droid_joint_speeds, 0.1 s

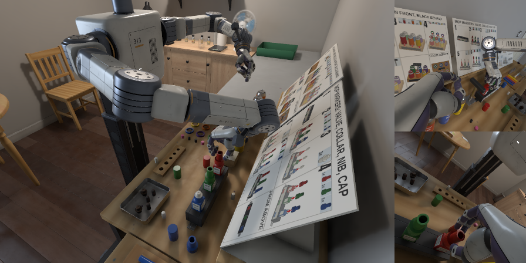R joints 88 24 -106 65 126 -100 -132, 521 -156 131, -4 2 -100, -99 16 5, 28, tips 15 26 124, 24 68 125, 6 68 125, -10 40 66, -21 39 59. L joints 91 76 -96 121 121 -33 23, 455 154 284, -26 -72 -64, -94 34 0, 0, tips 33 -78 95, 28 -110 121, 5 -40 64, -9 -38 59, -22 -37 55. Torso joints 783. Base. Camera 684 -635 601, -37 71 -60, 89 46 -1

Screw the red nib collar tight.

[0.04, -0.23, -0.06, 0.24, -0.75, -0.35, -1.27, 0.75, 0.000, 0.025, 0.000, -0.001, -0.028, 0.000, 0.000, -0.033, 0.000, 0.000, 0.000, 0.000, 0.000, 0.000, 0.000, -0.01, -0.01, -0.01, 0.02, -0.04, 0.03, 0.02, 1.00, 0.000, 0.000, 0.000, 0.000, 0.000, 0.000, 0.000, 0.000, 0.000, 0.000, 0.000, 0.000, 0.000, 0.000, 0.000, 0.009, 0.000, 0.000, 0.00]
